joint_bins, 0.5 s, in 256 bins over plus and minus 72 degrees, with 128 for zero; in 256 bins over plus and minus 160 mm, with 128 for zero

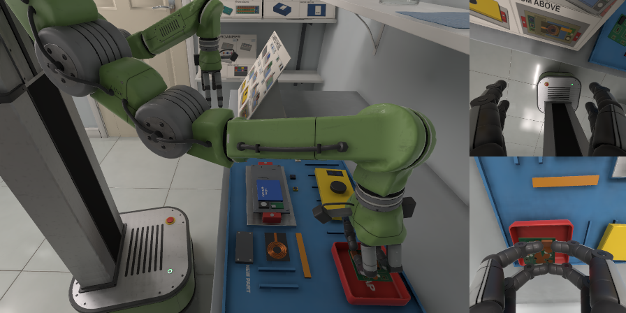R joints 32 24 24 56 147 113 34, 572 -487 56, 20 -4 -98, 22 97 1, 10, tips 19 -13 131, 18 12 131, -18 6 130, -18 -6 130. L joints -15 -44 81 80 112 158 -144, 372 121 125, 0 0 -100, 0 -100 0, 126, tips 18 74 147, 18 -74 147, -18 -74 147, -18 74 147. Torso joints 662. Base. Camera 288 -692 465, 16 79 -59, 98 -20 0

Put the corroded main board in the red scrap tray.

130 134 124 122 131 122 129 0 128 128 128 128 128 128 128 128 128 128 128 128 128 128 128 128 128 128 128 255 128 128 128 128 128 128 128 128 128 128 128 128 128 128 128 128
